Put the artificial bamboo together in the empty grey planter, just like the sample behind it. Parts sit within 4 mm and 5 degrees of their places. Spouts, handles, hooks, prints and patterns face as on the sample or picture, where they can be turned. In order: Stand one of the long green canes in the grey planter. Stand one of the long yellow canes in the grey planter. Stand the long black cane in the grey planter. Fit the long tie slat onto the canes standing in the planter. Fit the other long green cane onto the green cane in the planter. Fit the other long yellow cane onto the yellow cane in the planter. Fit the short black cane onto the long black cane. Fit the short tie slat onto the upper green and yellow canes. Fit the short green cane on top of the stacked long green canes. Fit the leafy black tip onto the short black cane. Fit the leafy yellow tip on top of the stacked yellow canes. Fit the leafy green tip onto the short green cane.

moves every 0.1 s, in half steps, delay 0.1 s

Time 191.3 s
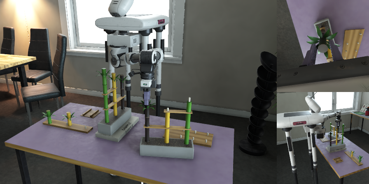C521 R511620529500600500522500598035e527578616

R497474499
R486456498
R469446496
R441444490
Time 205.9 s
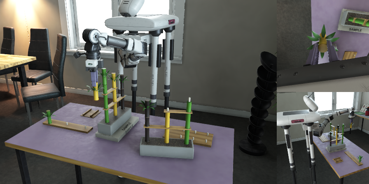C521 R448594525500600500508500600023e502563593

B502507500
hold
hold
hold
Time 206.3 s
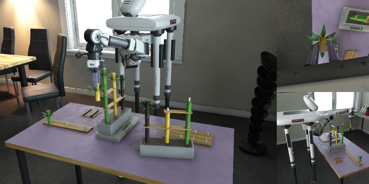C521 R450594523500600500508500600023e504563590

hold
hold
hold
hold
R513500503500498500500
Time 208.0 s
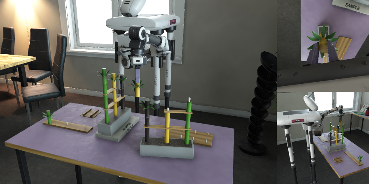C521 R502592531500600500496500600023e540563608

R616500517500494500500
R616502517500492500500
R614506516500492500500
R605512516499494498500
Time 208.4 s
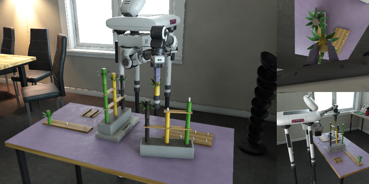C521 R526592534499600500491500600023e549564616

R590516515501494497500
R561520509502494499500
R533520503500494500500
R513514500
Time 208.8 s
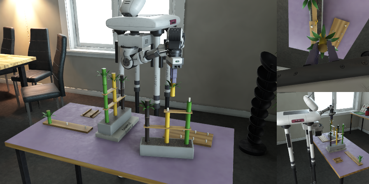C521 R544595537500600500487500599023e555566622

hold
hold
hold
hold
R492502493
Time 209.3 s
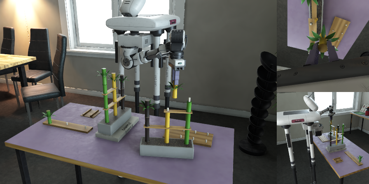C521 R546597537500600500485500599023e556567623

R485506483
R472512467
R464516456
R461524455
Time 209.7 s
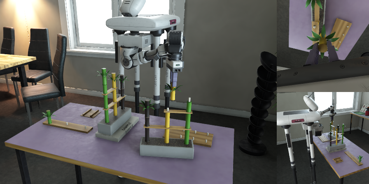C521 R542599533500600500485500599023e553567619

R468530463
R481532476500500500500
R493530490
R499528498
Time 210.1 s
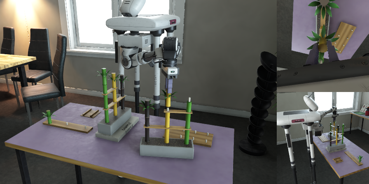C521 R537605526500600500485500599023e548570612

R500528500
R500528500
R502536499
R503540496504500500500
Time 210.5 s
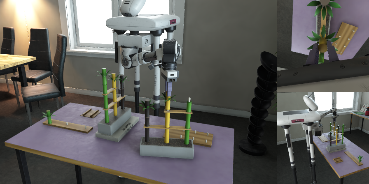C521 R536608526500600499485501599023e550572613

R503542496
hold
hold
R503532496
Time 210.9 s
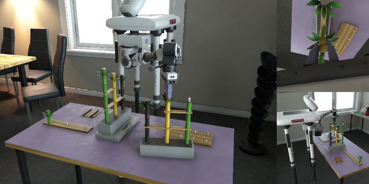C521 R536610526500600500485500599023e550573612

hold
hold
R502524499
R502516499
R500508500
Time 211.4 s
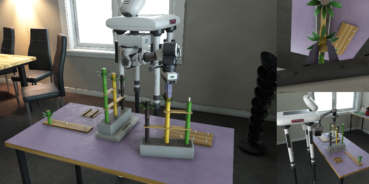C521 R536610526500600500485500599023e550573612

R500502500500500500512
hold
hold
R500500500
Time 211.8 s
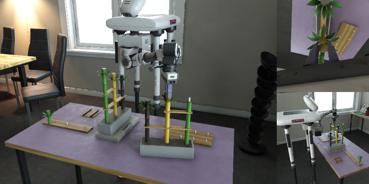C521 R536610526500600500485500599026e550573613

hold
hold
hold
hold
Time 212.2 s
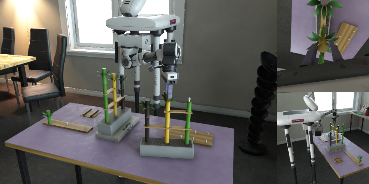C521 R536610526500600500485500599035e550573613

R500488500
R498476501
R494460501
R486452503
R461458507
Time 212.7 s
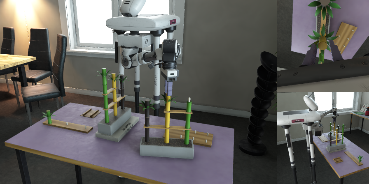C521 R536605526500600500485500599035e549571612

R434470511
R410482517
R395488520
R389494520
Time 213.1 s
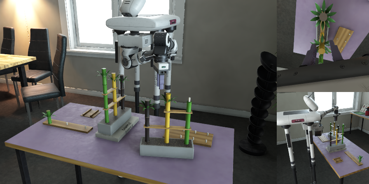C521 R524598528500600500485500599035e546567611

R388496519
R388496519
R387496521
R387496521
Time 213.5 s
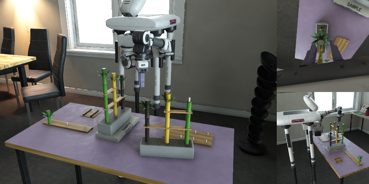C521 R501597532501600500485500599035e542565608

R389496520
R388496519
R388496519
R389494520
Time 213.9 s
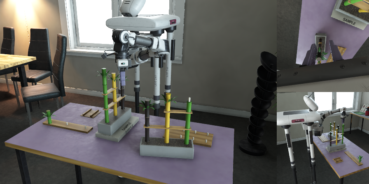C521 R477596537500600500485500599035e533562603

R389494520
R389496520
R389496520
R389496520
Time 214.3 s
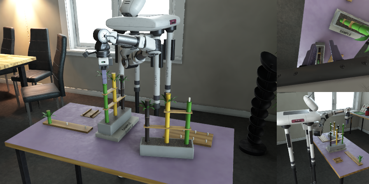C521 R454595541501600500485500599035e521560597

R391496520
R399496518
R413496515
R438496511
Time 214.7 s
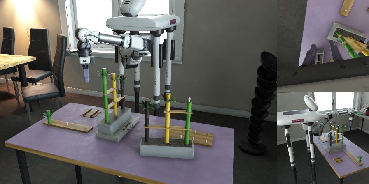C521 R432594545501600500485500599035e505559592

R462498506
R483500502
R494500501
hold
